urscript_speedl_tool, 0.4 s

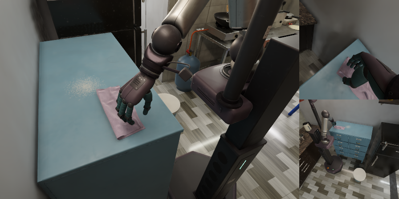R -27 404 384, 2 100 7, -77 5 -63, 39, tips 15 20 125, 21 74 125, 4 74 125, -12 74 121, -27 76 109. Camera 1575, 1 66 75, 100 -2 0

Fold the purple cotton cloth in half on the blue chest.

speedl(in_tool([-0.043, -0.013, -0.053, 0.00, 0.00, 0.00]), a=5)
rq_move(150)
set_thumb([0.000, 0.000, 0.000])
set_index([0.000, 0.000, 0.000])
set_middle([0.000, 0.000, 0.000])
set_ring([0.000, 0.000, 0.000])
set_little([0.000, 0.000, 0.000])
